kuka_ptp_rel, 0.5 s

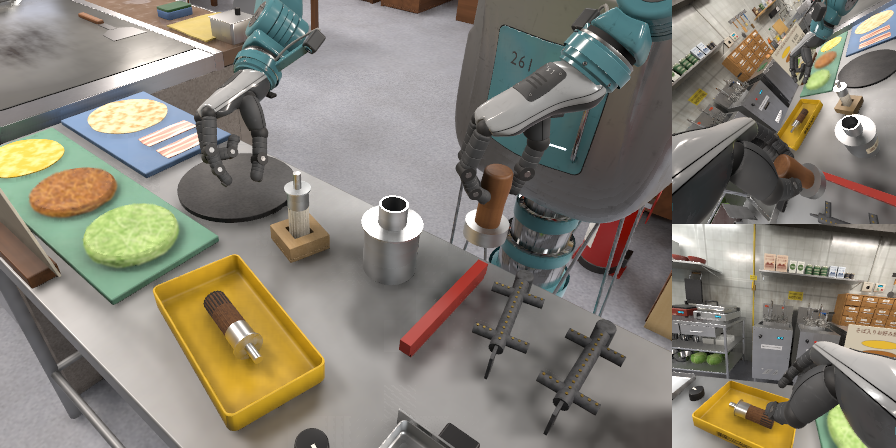R joints 89 46 -89 102 -138 36 -87, 617 -103 186, 20 60 -77, 98 -8 19, 14, tips 15 27 124, 15 67 125, 7 44 74. L joints 126 54 -109 132 74 -60 60, 440 149 232, 0 0 -100, -91 43 0, 23, tips 15 -27 124, 23 -65 125, 6 -64 126. Torso joints 290. Base. Camera 864 415 544, -48 -62 -62, -79 61 1

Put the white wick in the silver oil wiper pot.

R: PTP_REL {A1 -2.25, A2 16.67, A3 -5.29, A4 6.25, A5 23.92, A6 -23.20, A7 -13.09}
R: GRIP(14.0)
L: GRIP(8.1)
